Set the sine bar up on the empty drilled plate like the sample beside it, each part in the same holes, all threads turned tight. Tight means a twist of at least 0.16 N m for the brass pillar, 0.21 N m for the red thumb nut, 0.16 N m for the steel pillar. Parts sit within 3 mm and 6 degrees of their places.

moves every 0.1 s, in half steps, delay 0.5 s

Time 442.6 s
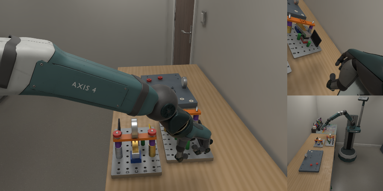C528 R531611365500600500592500540018t517524607i517570608m506544575e432524318

hold
hold
R499500501
R497498503
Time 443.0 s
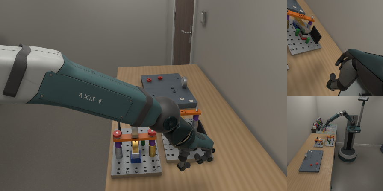C528 R532616364500600500592500539018t517524607i517570608m506544575e433526318

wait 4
B503500501
R500500500 B509500501
B516500500
R500502503500500500500 B522500500
B528500500
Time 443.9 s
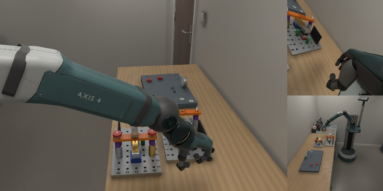C528 R532616364500600500592500539018t517524607i517570608m506544575e433526318

B534500500
B540500500
B545500501
B551500501
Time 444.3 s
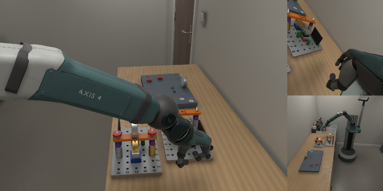C528 R532615368500600500592500540018t517524607i517570608m506544575e433526321

B555500501
B559500501
B563500501
B567500500
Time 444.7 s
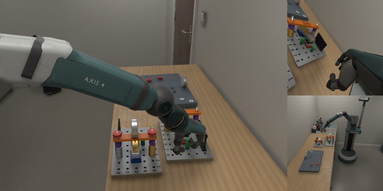C528 R531616382500600500592500539018t517524607i517570608m506544575e432526335

B570500500
B572500501
B574500501
B575500501
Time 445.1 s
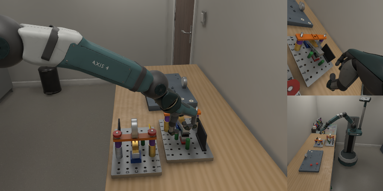C528 R530616405500600500592500540018t517524607i517570608m506544575e431526358

B575500501
B575500501
B575500501
B574500501
